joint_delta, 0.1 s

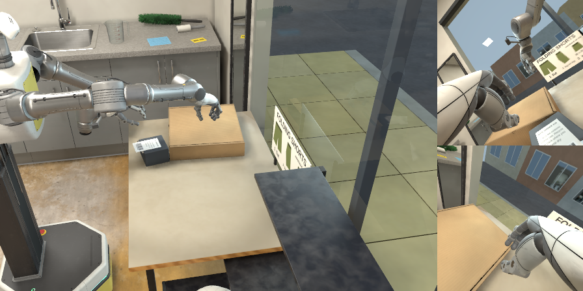R joints 97 49 -105 63 -65 34 -161, 807 -134 228, -1 19 -98, 98 21 3, 32, tips 15 26 134, 25 75 136, 7 75 135, -12 76 131. L joints 54 19 -85 124 -30 -116 88, 530 -31 191, 70 4 -71, -71 -4 -70, 30, tips 15 -28 134, 25 -74 135, 7 -74 135, -11 -75 132. Torso joints 755. Base. Camera 503 -1647 1139, 19 80 -57, 97 -23 0

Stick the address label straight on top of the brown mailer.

R495495503490505502492501t500499500i500500500m500501500 L499502502496503506502501t500500500i500500500m499500500 B463500500
